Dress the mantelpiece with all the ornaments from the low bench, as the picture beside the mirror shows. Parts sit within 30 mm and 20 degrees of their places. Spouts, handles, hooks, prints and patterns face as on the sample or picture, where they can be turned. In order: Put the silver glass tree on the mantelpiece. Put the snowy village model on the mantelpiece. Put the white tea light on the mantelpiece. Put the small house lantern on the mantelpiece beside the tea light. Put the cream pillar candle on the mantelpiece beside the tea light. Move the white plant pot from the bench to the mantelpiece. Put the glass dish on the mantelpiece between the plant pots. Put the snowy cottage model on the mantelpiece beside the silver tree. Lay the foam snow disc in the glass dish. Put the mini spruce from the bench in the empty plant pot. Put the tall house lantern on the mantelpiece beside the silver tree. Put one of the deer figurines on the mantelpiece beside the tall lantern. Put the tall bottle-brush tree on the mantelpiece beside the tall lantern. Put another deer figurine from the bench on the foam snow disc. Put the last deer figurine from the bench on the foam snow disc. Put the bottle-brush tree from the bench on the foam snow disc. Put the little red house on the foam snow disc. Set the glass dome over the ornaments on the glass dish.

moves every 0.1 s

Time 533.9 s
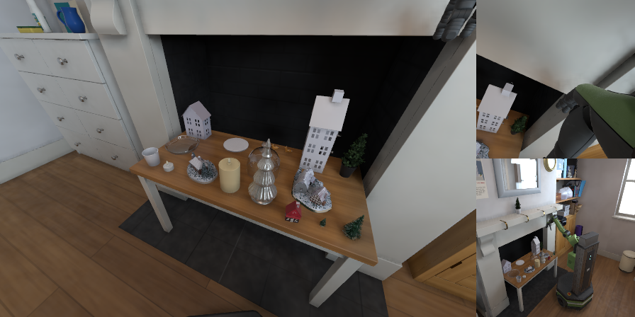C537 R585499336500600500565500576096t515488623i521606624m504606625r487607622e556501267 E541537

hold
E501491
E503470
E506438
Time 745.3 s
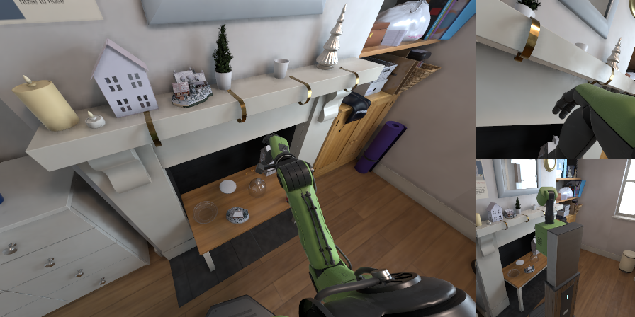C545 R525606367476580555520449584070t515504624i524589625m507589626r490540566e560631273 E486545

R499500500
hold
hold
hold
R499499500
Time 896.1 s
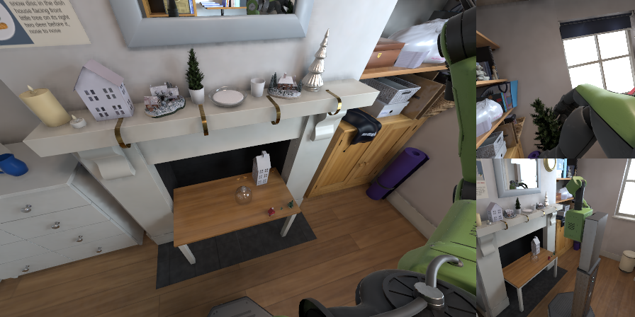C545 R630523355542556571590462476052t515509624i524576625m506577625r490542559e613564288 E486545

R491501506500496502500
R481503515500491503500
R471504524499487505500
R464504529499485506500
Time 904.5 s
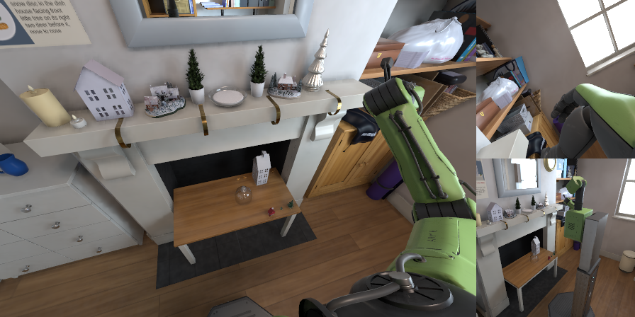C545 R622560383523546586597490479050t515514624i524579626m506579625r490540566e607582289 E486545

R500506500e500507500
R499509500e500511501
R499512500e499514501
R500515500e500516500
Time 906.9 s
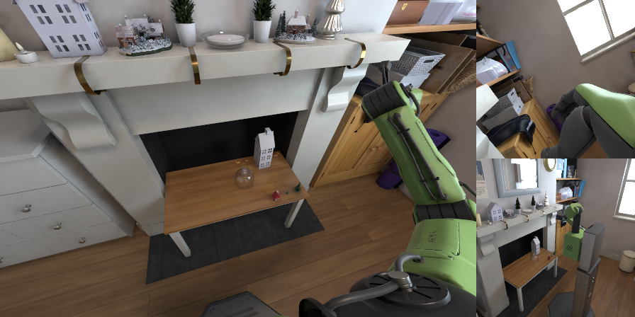C545 R622561383523546586597490479050t515514624i524579626m506579625r490540566e607582288 E486545

R499519500e500520500
R499519499e500520500
R500521499e500521499
R500523500e500521499
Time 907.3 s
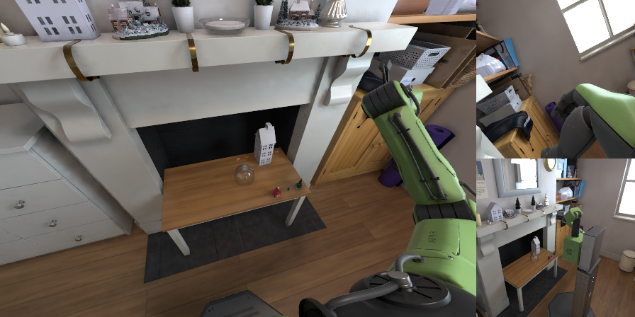C545 R622561383523546586597490479050t515514624i524579626m506579625r490540566e608582288 E486545

R500521500e500520500
R500519500e500520501
R500519500e500521501
R500521500e500521500
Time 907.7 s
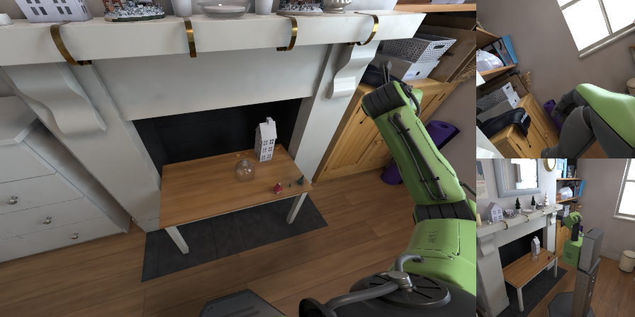C545 R622561383523546586597490479050t515514624i524579626m506579625r490540566e608582288 E486545

R499521500e500521500
R499520500e500520500
R500520500e500520500
R500520500e500520500
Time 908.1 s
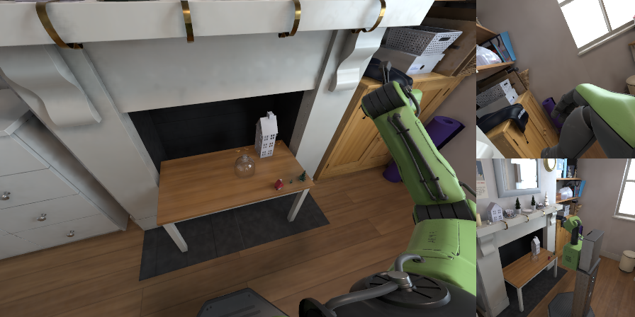C545 R622562383523546586597490479050t515514624i524579626m506579625r490540566e608583288 E486545

R500519500e500520500
R500519500e500520500
R500519500e500520500
R499519500e500520500
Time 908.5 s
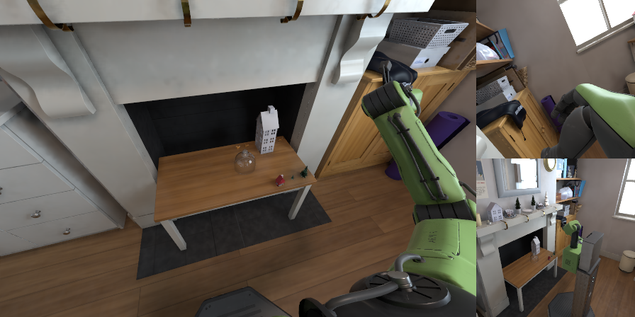C545 R622561383523546586597490479050t515514624i524579626m506579625r490540566e608583288 E486545

R499519500e500520500
R500520500e500520500
R500519500e500520500
R500517499e500519501
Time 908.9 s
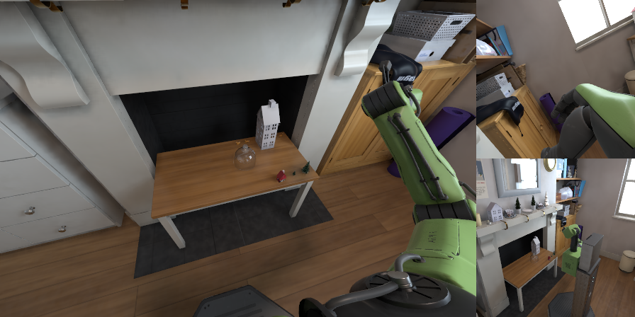C545 R622561383523546586597490479050t515514624i524579626m506579625r490540566e607583288 E486545

R500514499e499519503
R500510500e499514502
R499507500e499508501
R499504500e500504499
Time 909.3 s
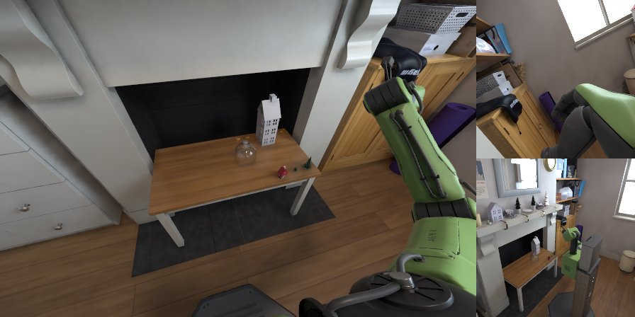C545 R622559383523546586597490479050t515514624i524579626m506579625r490540566e607582289 E486545

hold
hold
hold
R500502500
R500507500e500507500
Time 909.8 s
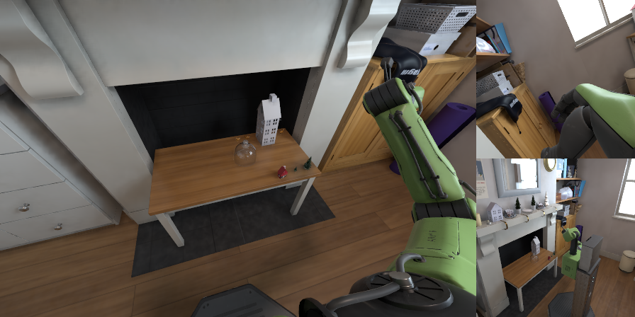C545 R622560383523546586597490479050t515514624i524579626m506579625r490540566e607582289 E486545

R500514500e500515500
R500521500e500520499
R500526500e501521497
R500523500e501521498
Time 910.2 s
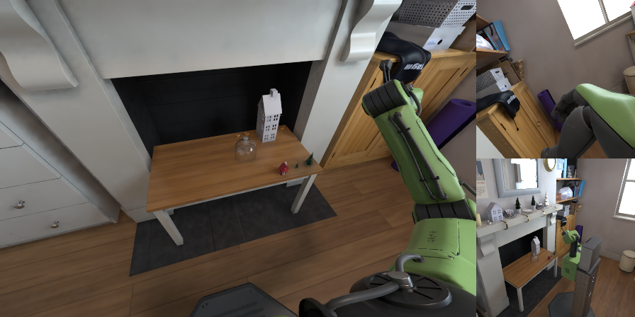C545 R622561383523546586597490479050t515514624i524579626m506579625r490540566e607582288 E486545

R500521500e500520500
R500519500e500520500
R500519500e500520500
R500520499e500520500
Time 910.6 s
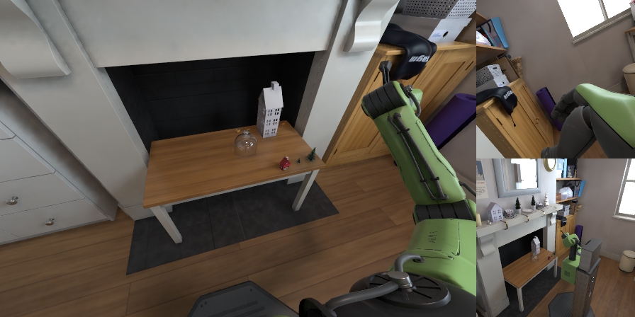C545 R622561383523546586597490479050t515514624i524579626m506579625r490540566e607582288 E486545

R499521499e500521500
R499517500e499521502
R500510500e498516503
R500504500
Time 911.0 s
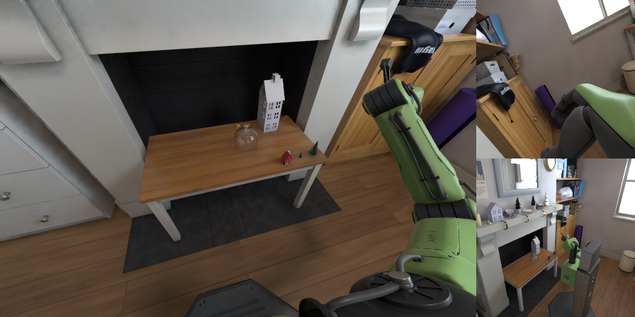C545 R622560383523546586597490479050t515514624i524579626m506579625r490540566e607582289 E486545

hold
hold
hold
hold
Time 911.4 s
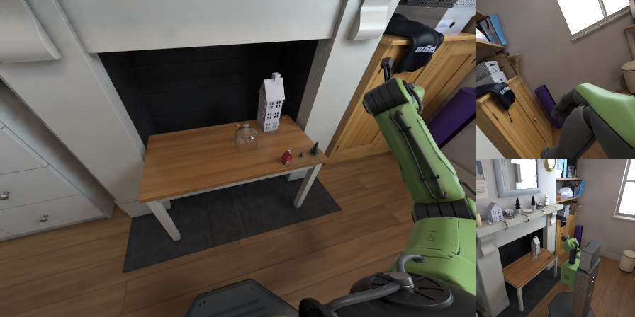C545 R622560383523546586597490479050t515514624i524579626m506579625r490540566e607582289 E486545

B502500502
B512500512
B526501528
R498502503 B540502543
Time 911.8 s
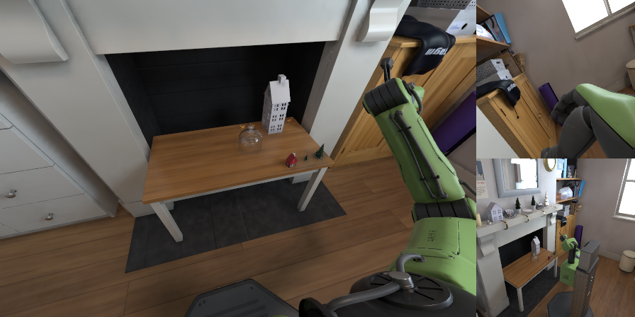C545 R622559383523546586597490479050t515514624i524579626m506579625r490540566e607582290 E486545

B550502552
R499500501500500500500 B556503557
R499500501 B556503559
B553503556
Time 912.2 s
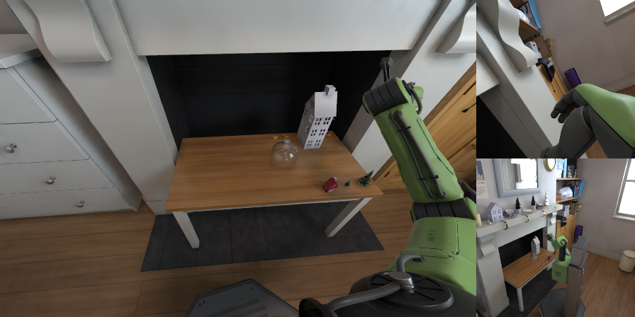C545 R622560383522546586597490480050t515514624i524579626m506579625r490540566e607582289 E486545

B545502547
B533501534
B519501519
R501498498
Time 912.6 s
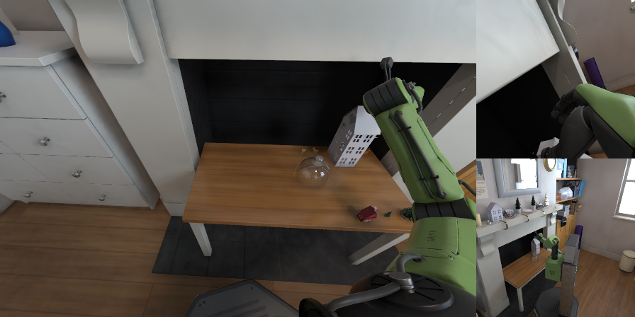C545 R622560383523546586597490479050t515514624i524579626m506579625r490540566e607582289 E486545

R501499498
hold
hold
hold
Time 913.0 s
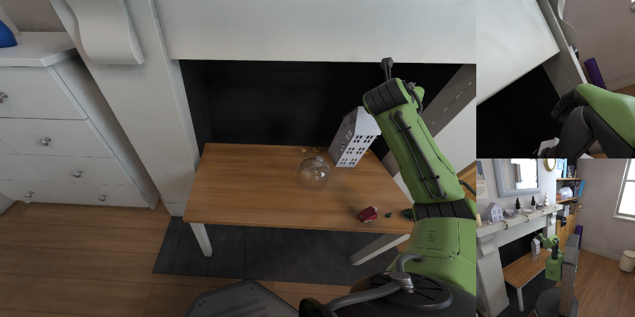C545 R622560383523546586597490479050t515514624i524579626m506579625r490540566e607582289 E486545

hold
R502509506500499501500
R503518511500498501500
R503520511500498501500
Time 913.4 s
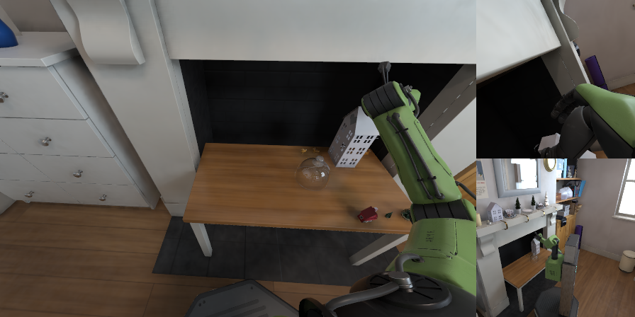C545 R623564385521546586598491481050t515514624i524579626m506579625r490540566e607584289 E486545

R502515508500498501500
R501511506
R501509504500499501500
R501505502
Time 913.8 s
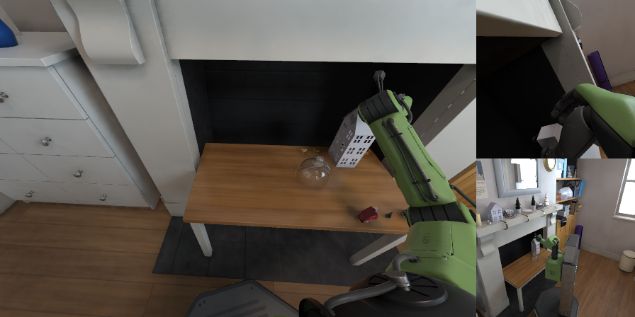C545 R623569388519546587598493483050t515514624i524579626m506579625r490540566e606586288 E486545

hold
hold
Rt500504500i500495500m500496500
Rt500505500m500495500
Rt500505500i500494500m500495500
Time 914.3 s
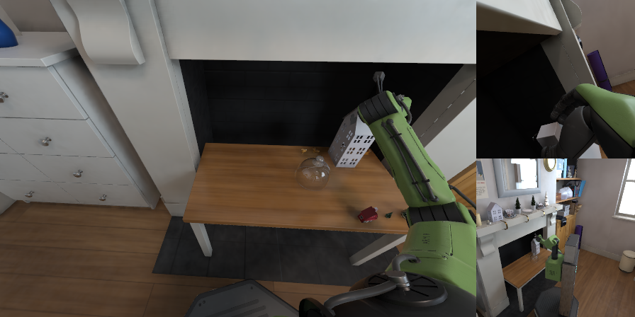C545 R624570388518546587598493483044t515517624i524576626m506576625r490540566e606586288 E486545

Rt500504500i500494500m500495500
Rt500504500i500494500m500495500
Rt500504500i500494500m500495500
Rt500504500i500493500m500495500
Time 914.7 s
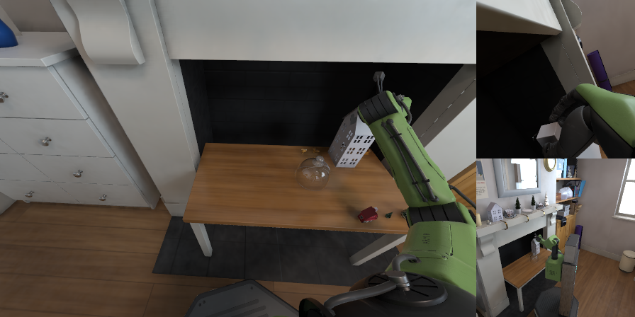C545 R624570388518546587598493483032t515522624i524568626m506570625r490540566e606586288 E486545

Rt500504500i500493500m500495500
Rt500505500i500493500m500495500
Rt500505500i500498499m500495500
Rt499500500m500495500
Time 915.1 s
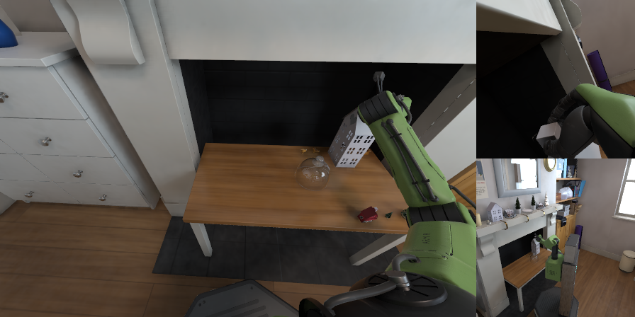C545 R624570388518546587598493483024t515525625i524563626m506564625r490540566e606586288 E486545

Rt500503499i499495499m500499500
Rt501516495i498489497m500494497r500500499
Rt503530490i497483495m499489494r500500497
Rt504538484i497479492m499484492
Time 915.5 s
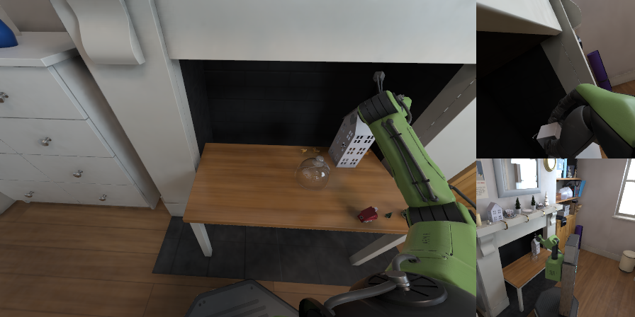C545 R624570388518546587598493483021t515526624i524562626m506563625r490540565e606586288 E486545

Rt504536485r500500497
Rt504536485r500500497
hold
Rr500500497
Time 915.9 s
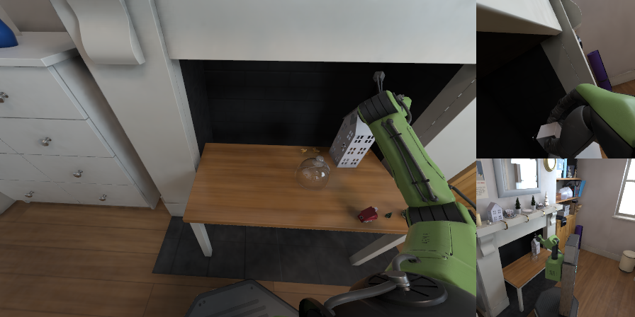C545 R623569389518546587598493483020t515527624i525562626m507563625r490540561e606586289 E486545

hold
Rr500501497
R500499500
R500495500
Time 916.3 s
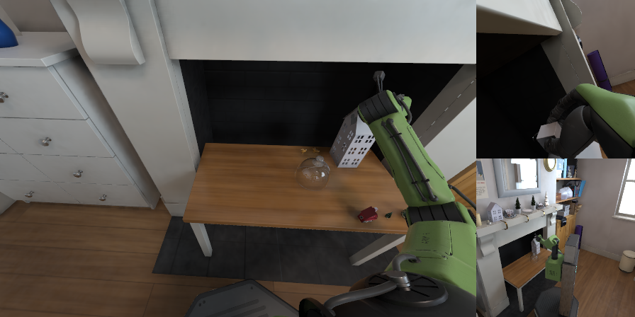C545 R623569389518547587598493483020t515527624i525561626m507563625r490541558e606586289 E486545

R500491500r500501498
R500487499
R500485498t507536484r500501499
R500484499
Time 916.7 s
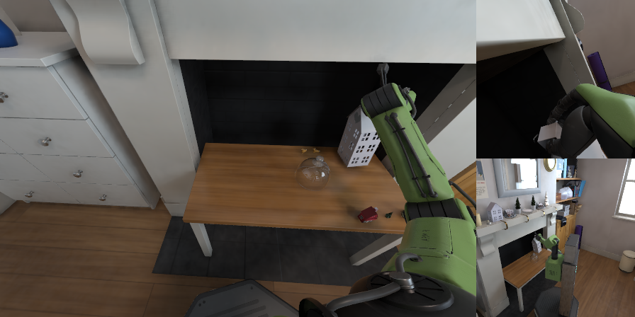C545 R624564388519547586598493483020t513527624i525560626m507563625r490542556e605585290 E486545

R500487499500500500500
R500493499
R500497499
Rt509537484
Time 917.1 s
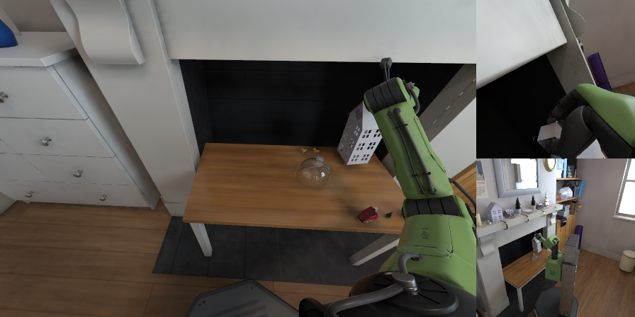C545 R624562388519547586598493483020t513527624i525560626m507563625r490543556e604584292 E486545

hold
R499499500
R497498500501499500500
R490492501502498500500
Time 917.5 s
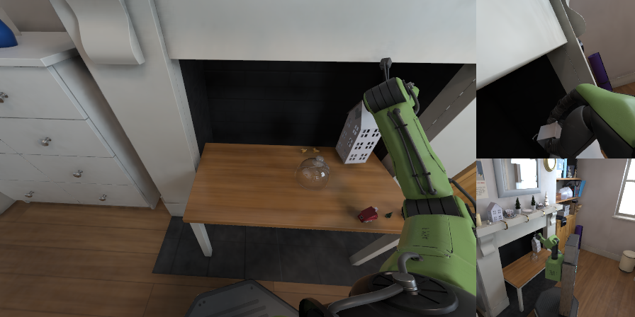C545 R623562388518546587598493483020t514527624i525560626m507563625r490543556e604584292 E486545

R481485503502496501500
R472482505503493501500
R466482505504492501500
R462484504505491502500
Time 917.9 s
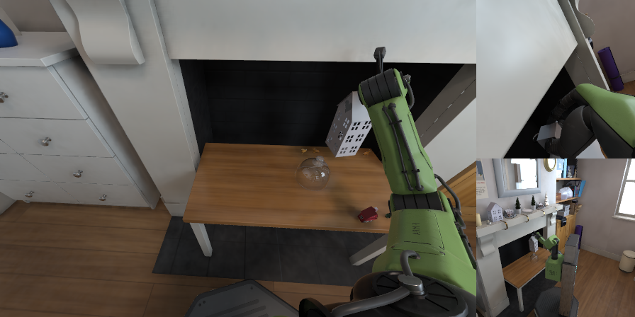C545 R610554390508542590600495494020t514527624i525560626m507563625r490543556e600585296 E486545

R460488503505491502500t510537484
R459493503503491502500
R459495502502491503500
R458497502502490503500
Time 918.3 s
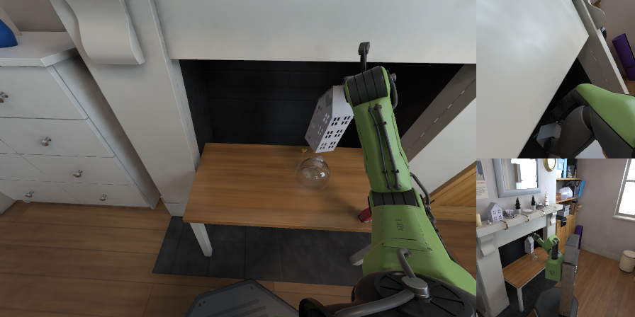C545 R592552392494538592600499507020t516526624i525561626m507562624r490543556e593590301 E486545

R458498502501490501500
R458500500500489499500
R458501498500488498500
R458501495499489497500
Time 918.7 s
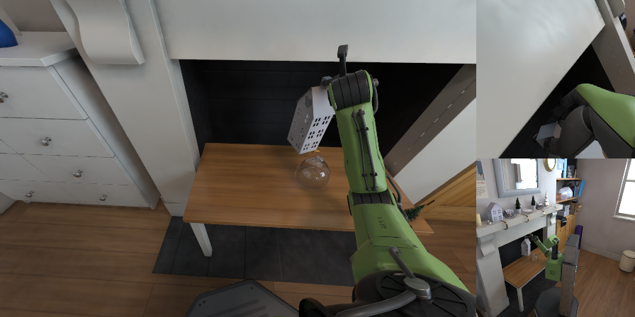C545 R573552391479538590597497524020t516526624i525561626m507562624r490543556e584595305 E486545

R459500492499489497500i495480491
R459499489499489497500
R460498487498490498500
R461497484498490499500
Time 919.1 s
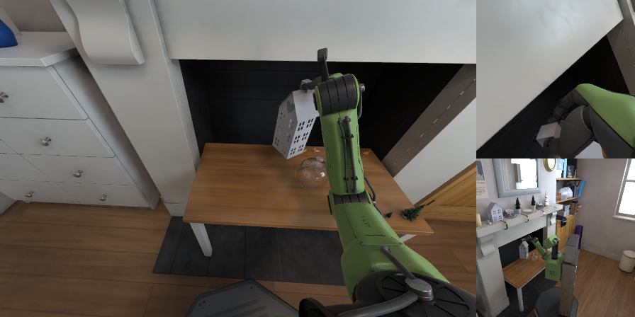C545 R556552386467542585592494538020t516526624i525561626m507562624r490543556e573599309 E486545

R461495482499490499500
R462494481500490499500
R463494480500490499500
R464493479500490500500
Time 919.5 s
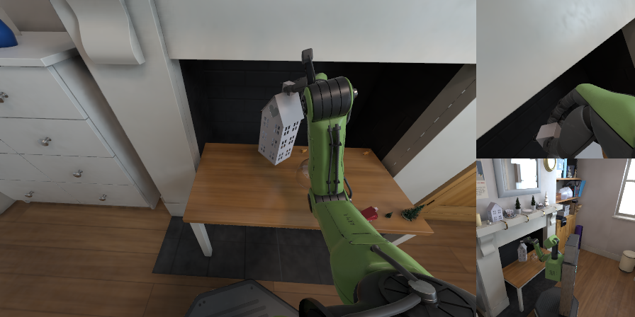C545 R539550377456543579585493552020t517526624i525561626m507561624r490543556e561602312 E486545

R465492478501490501500
R465491478502490501500
R466490478503490502500
R470491480503491502500
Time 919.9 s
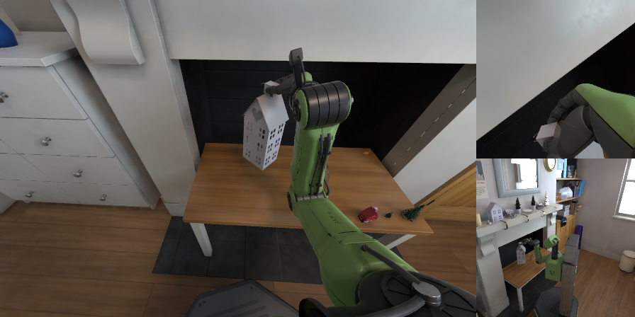C545 R524546367443539573577492564020t517526624i525561626m507561624r490543556e548603314 E486545

R477494484503493502500
R487496491502496502500
R495498497t505538483m499487494
hold
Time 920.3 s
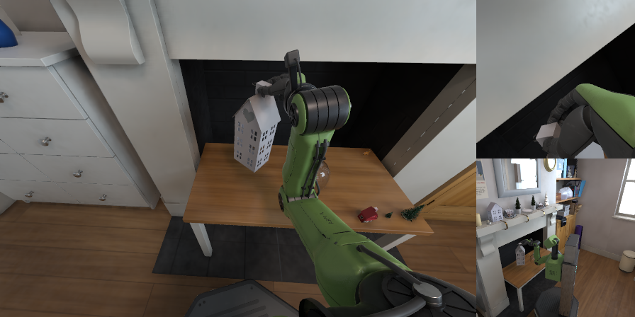C545 R520545364439536570573492568020t517526624i525561626m506561624r490543556e542603314 E486545

hold
R499499500 B499500501
B498500506
R499499499500500500500 B496500515
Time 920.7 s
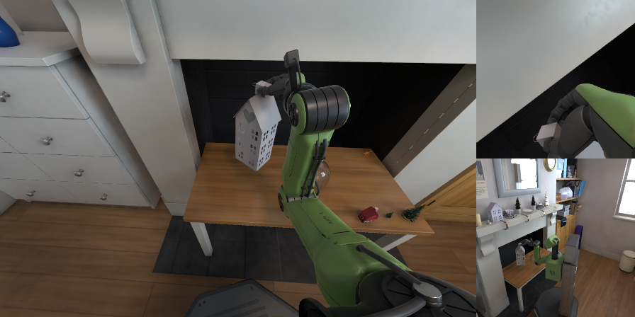C545 R519545364439536570573492568020t516526624i525561626m506561624r490543556e542603314 E486545

B494500524
B492500533
B490500540
R499499500 B487499547
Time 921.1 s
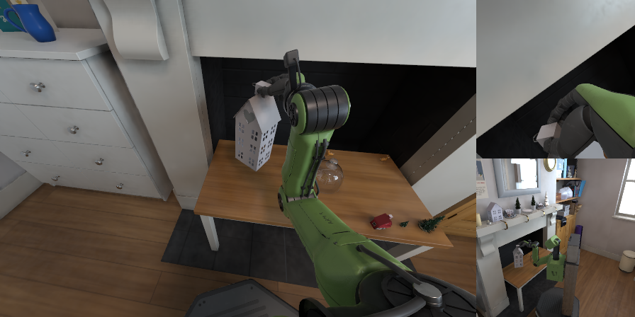C545 R519545364439537570573492568020t516526624i525561626m506561624r490543556e543603314 E486545

B485499554
B484499561
R499499499500500500500 B482499567
B481498573
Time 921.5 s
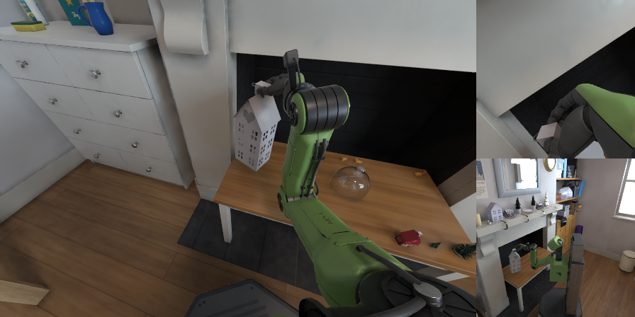C545 R519545364439537570573493568020t516526624i524561626m506561624r490543556e543603314 E486545

B479498579
R499499500 B478498581
B477498584
B477497587
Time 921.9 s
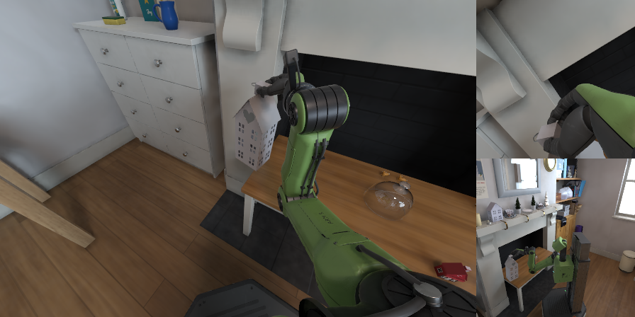C545 R519545364438537570573492568020t516526624i524561626m506561624r490543556e544603314 E486545

B476497588
B476497588
B476497587
B476497586
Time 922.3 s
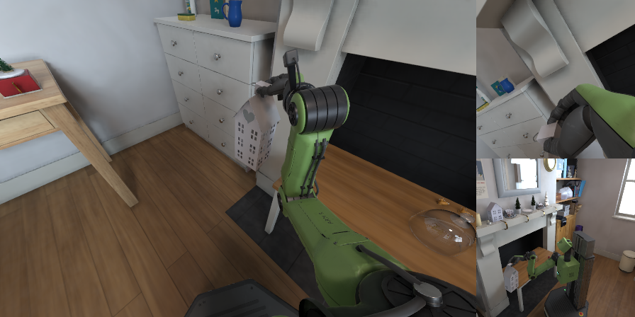C545 R519545364438537570573492568020t516526624i524561626m506561624r490543556e544603314 E486545

B476497584
B477497581
B478497577
B479497573
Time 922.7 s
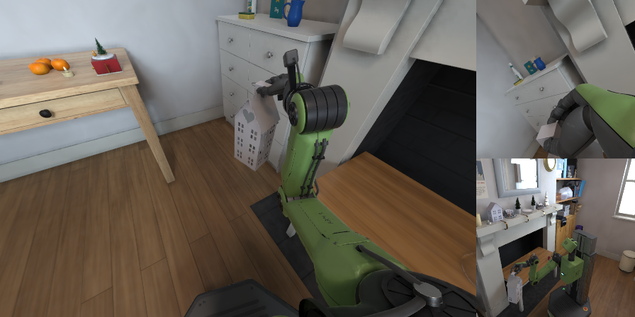C545 R519545364438537570573492568020t516526624i524561626m506561624r490543556e543603314 E486545

B480497568
B482498562
B483498556
B485498552
